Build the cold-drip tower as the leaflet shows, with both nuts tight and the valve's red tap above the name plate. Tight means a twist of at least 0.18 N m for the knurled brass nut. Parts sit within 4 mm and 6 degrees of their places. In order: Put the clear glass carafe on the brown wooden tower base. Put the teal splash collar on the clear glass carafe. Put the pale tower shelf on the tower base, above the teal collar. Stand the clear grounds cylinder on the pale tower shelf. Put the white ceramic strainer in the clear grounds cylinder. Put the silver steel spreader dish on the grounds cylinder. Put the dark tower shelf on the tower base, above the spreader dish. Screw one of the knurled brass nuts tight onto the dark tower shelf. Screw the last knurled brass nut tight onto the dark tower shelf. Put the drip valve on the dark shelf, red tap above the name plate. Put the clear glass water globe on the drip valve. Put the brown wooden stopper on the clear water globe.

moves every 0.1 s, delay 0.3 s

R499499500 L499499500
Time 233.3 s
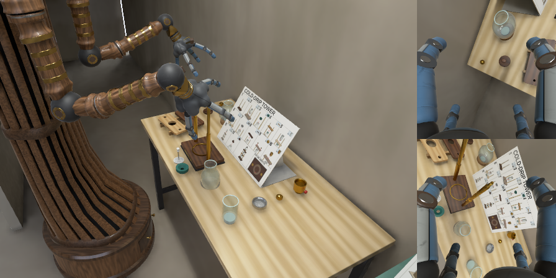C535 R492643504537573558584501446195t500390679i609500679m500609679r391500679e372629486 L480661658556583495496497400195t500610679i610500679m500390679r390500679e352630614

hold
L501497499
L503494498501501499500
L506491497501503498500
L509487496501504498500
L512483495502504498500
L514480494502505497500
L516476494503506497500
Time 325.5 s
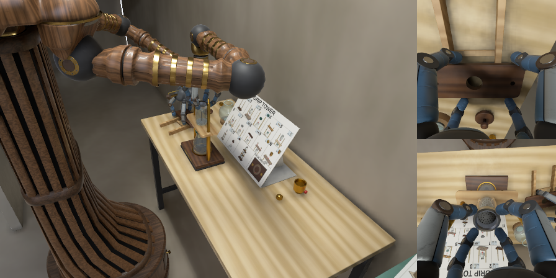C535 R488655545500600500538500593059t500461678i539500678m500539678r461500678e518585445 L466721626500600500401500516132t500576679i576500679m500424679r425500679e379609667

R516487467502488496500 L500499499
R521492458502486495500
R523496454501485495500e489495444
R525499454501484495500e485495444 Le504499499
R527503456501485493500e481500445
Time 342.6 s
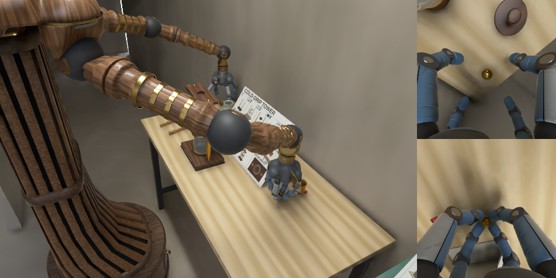C535 R567719472502600500419501559020t500480678i520500678m500519678r480499678e504599403 L517716669500600501408500461126t500573679i573501678m500428678r428500679e421607651

R475456519499481481500e493475483
R474456519499481481500e493479486
R474457520499481483500e495481491
R474458521498480489500i488499494m502488494r512502494e500472499 Le505502496
R474459522495477495500
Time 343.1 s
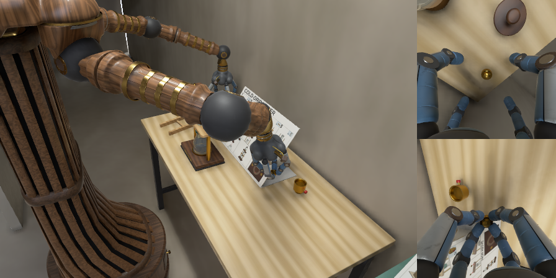C535 R557696481533594504410530533020t500480678i520500678m500519678r480499678e500581391 L517716669500600500408500461126t500573679i573501678m500428678r428500679e421607651

R475460524492475501500
R474460526490475505500
R473460527489475506500
R472461527489475506500e505453531
R471462526489475506500i487500493m500488493r511500494e504473523
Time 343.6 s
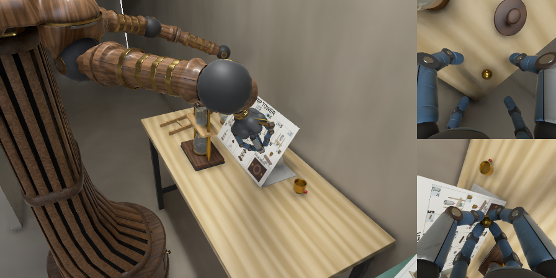C535 R544673493545588515411546493020t500480677i520499678m501520678r481500678e500561391 L517716669500600501408500461126t500573679i573501678m500428678r428500679e421607651

R470464525489475506500e506492516
R469466525490475507500e507495517
R467467525491476508500e509503518
R464468525492477509500e510504520
R462469525493477509500
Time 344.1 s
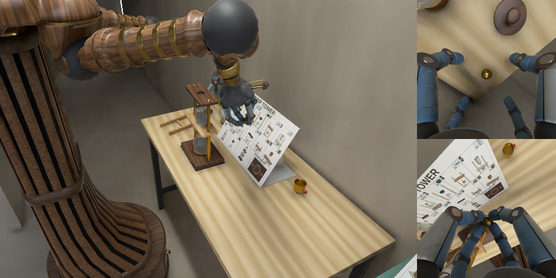C535 R528652507529595513423531444020t500480678i520499678m501520678r481500678e503540404 L517716669500600500408500461126t500573679i573501678m500428678r428500679e421606651

R461470525492476509500e511498531
R461472524492477509500e515513532
R465476521493478509500e514514532
R473483516494482507500
R484495510497491504500
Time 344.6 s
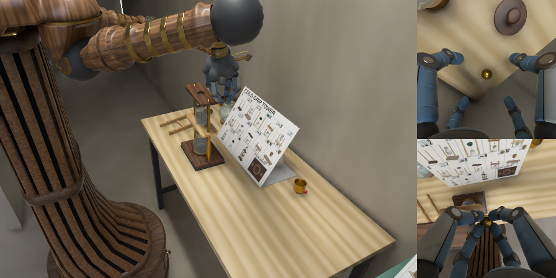C535 R508636520510599507453511412020t500480678i520499678m501520678r481500678e507537415 L517716669500600500408500461126t500573679i573501678m500428678r428500679e421607651

R491504505499498502500
hold
R499501499
hold
Rt500508496i487501493m500488494r511499494
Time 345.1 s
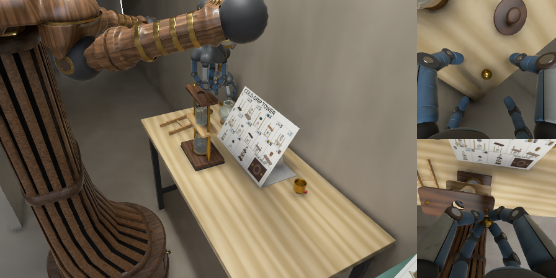C535 R495630528500600500476500403020t500480678i520499678m501520678r481500678e511541426 L517716669500600500408500461126t500573679i573501678m500428678r428500679e421606651

hold
hold
R499499498
hold
R499500498
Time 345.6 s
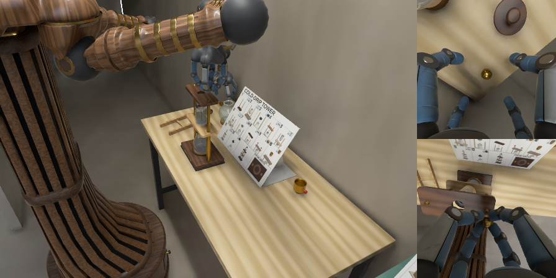C535 R495631528500600500476500403020t500480678i520500678m500519678r481499678e511541427 L517716669500600500408500461126t500573679i573501678m500428678r428500679e421606651

hold
hold
hold
Re503511501 L499499499
Re506523500
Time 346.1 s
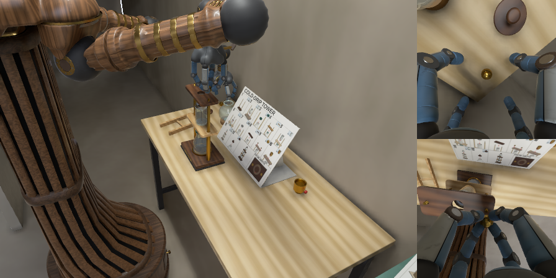C535 R495631528500600500476500403020t500480678i520500678m500520678r480499678e511541426 L517716669500600500408500461126t500573679i573501678m500428678r428500679e421606651

Re507530499
Ri488499493m501488494r512501493e507532499
Re506531501
Re505530503
Re504529504
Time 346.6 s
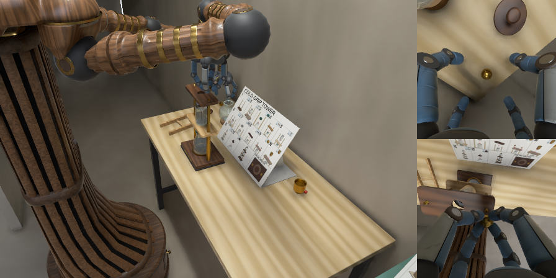C535 R495631528499600500476500403020t500480678i520500678m500520678r480499678e513549425 L517717669500600500408500461126t500573679i573501678m500428678r428500679e421607651

Re503521503
hold
hold
hold
hold
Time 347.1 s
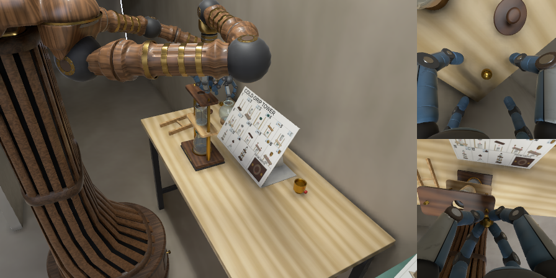C535 R495631528499600500476500403020t500480678i520499677m501520678r481500677e515564425 L517716669500600500408500461126t500573679i573501678m500428678r428500679e421607651

R499503499 Lt500497500i497499500m500503500r503500500
R499507499 Lt500492500i491499500m500509500r509500500
R499513499 Lt500488500i488500500m500512500r512500500
R499516499r511500494 Lt500488500i488500500m500512500r512500500
R499514499 Lt500488500i488500500m500512500r512500500
R499509499 Lt500488500i489500500m500511500r512500500
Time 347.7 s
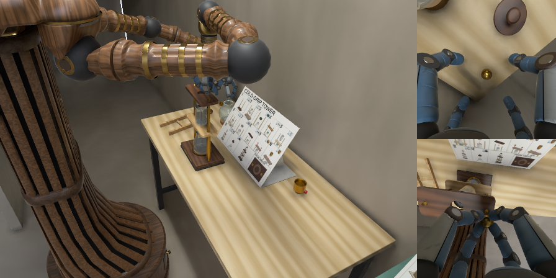C535 R495632528500600500476500403020t500480678i520499677m501520678r481500677e515565426 L517716669500600500408500461120t500570679i571500678m500430678r430500679e421606651

R499504500 Lt500488500i489500500m500511500r512500500
R500502500 Lt500488500i489500500m500511500r512500500
R499502499 Lt500488500i489500500m500511500r512500500
R498502499 Lt500488500i489500500m500511500r512500500
R499502499 Lt500488500i489500500m500511500r512500500
